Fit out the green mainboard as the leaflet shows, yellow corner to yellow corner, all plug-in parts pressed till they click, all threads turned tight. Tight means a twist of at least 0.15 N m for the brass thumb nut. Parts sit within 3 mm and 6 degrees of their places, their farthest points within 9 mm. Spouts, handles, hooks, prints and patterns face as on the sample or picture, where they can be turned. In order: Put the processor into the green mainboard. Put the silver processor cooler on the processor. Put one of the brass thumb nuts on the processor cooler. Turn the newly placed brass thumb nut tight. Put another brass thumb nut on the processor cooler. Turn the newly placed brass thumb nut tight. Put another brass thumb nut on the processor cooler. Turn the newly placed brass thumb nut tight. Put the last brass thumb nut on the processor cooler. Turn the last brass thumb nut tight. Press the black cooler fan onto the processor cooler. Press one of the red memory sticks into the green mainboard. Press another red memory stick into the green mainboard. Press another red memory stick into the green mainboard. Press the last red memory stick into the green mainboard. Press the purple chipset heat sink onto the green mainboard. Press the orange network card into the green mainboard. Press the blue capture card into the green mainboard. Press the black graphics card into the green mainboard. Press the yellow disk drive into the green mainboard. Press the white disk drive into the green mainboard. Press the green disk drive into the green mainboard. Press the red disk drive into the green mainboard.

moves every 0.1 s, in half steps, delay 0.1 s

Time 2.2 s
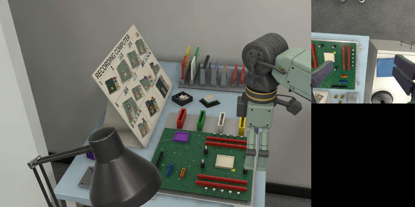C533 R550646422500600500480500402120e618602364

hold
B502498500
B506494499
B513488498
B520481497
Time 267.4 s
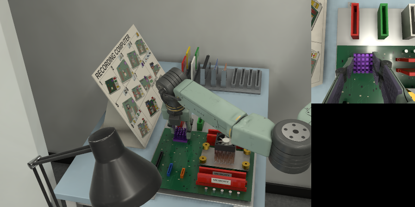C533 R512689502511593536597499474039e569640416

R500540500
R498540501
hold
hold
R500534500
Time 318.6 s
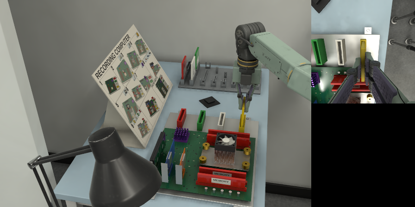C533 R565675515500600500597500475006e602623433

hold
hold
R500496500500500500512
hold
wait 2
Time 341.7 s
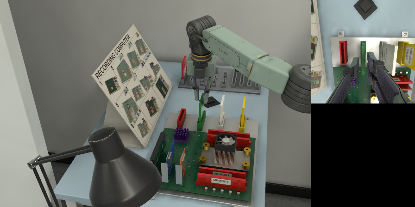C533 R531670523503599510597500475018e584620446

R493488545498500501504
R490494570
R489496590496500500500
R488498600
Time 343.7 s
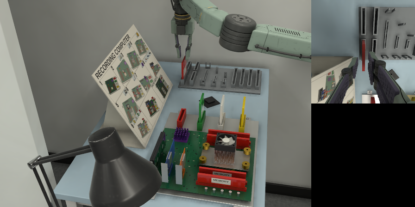C533 R520668602500600500597500475022e556614520

hold
R500510500
R500520500
R502530499
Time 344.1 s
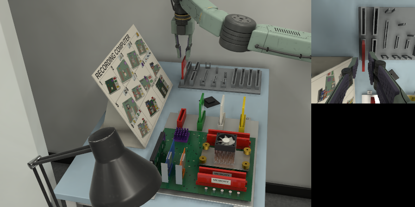C533 R520669603500600500597500475022e556614520

R503532501
R501530502
R500524500
R500512500
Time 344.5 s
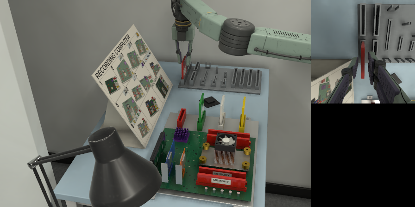C533 R521676603500600500597500475022e555618519

hold
hold
R500500500500500500478
hold
hold
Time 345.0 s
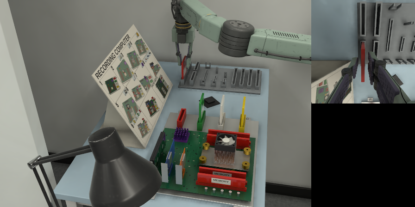C533 R521677603500600500597500475022e555618519

hold
hold
hold
hold
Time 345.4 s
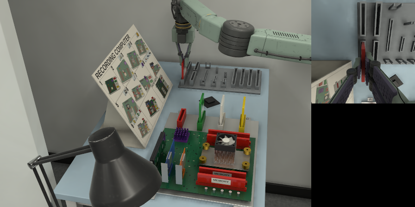C533 R521677603500600500597500475007e555618519

hold
hold
hold
hold
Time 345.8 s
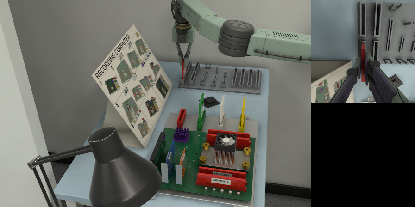C533 R521677603500600500597500475006e555618519

hold
R500488500
R500472500
R500458500
R499456496
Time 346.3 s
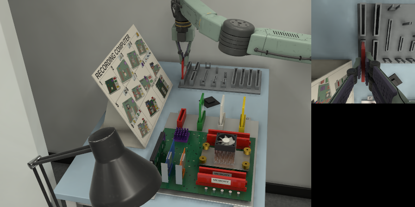C533 R521675603500600500597500475006e556617519

R497468482
R497480463
R494488434
R492490411
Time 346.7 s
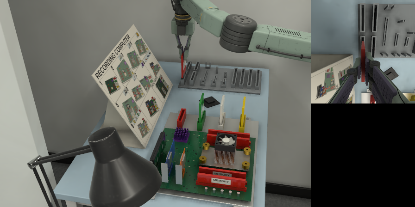C533 R520668599500600500597500475006e556613516

R489490395
R490490393
R489492391
R491492390
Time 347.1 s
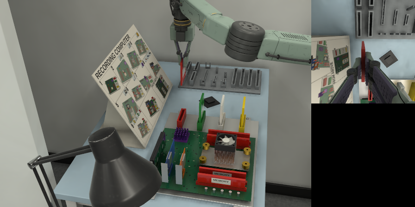C533 R519666581500600500597500475006e558612497

R490492388
R489494391
R488494389
R489496391e534510425
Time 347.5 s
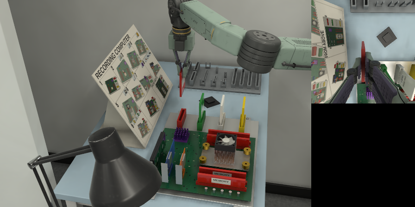C533 R516664554500600500597500475006e564611478

R490498399
R492500415
R496506437
R497510465
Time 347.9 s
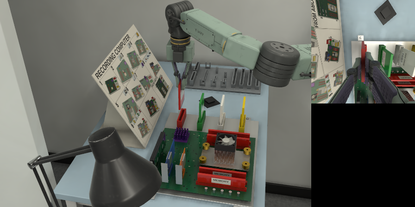C533 R514664533500600500597500475006e571613463

R499520485
R499524496
R500516500
R501504502
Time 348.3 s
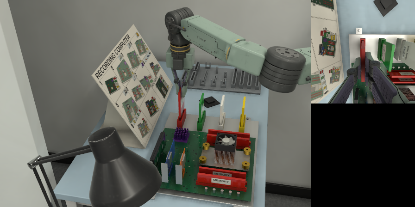C533 R514667528501600500597499475006e572615460

hold
hold
R498506501
R499514503
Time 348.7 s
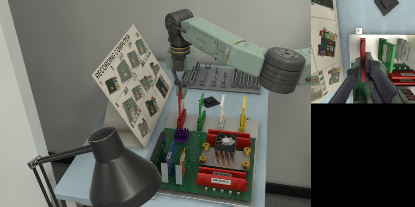C533 R514668528501600500597499475006e572615460

R499520503
R500524500
R500530500
R500532500
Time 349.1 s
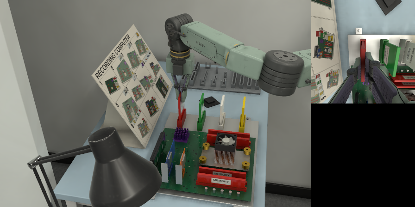C533 R514673528501600500597499475006e572617460

R500528500
R500526500
R500534500
R498542501
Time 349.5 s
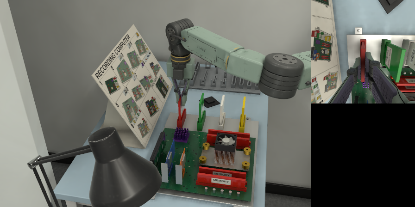C533 R514676528500600500597500475006e572619460

hold
hold
R498536501
R498530501
R498520501
